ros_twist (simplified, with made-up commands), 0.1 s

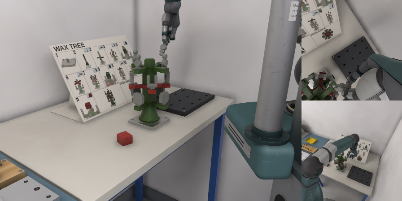R 445 335 1083, -56 25 -79, 69 -38 -62, 3, tips 15 33 124, 16 58 126, 7 44 67. Base. Camera -572 439 1220, 94 -5 -34, -5 -100 1

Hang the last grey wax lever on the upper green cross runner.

twist: {linear: {x: -0.015, y: 0.004, z: -0.021}, angular: {x: -0.15, y: 0.10, z: -0.35}}
gripper: {position: 0.000}
thumb: {thumb_x: 0.000, thumb_y: 0.000, thumb_z: 0.000}
index: {index_x: 0.000, index_y: 0.000, index_z: 0.000}
middle: {middle_x: 0.000, middle_y: 0.000, middle_z: 0.000}
cmd_vel: {linear: {x: 0.000, y: 0.000}, angular: {z: 0.00}}
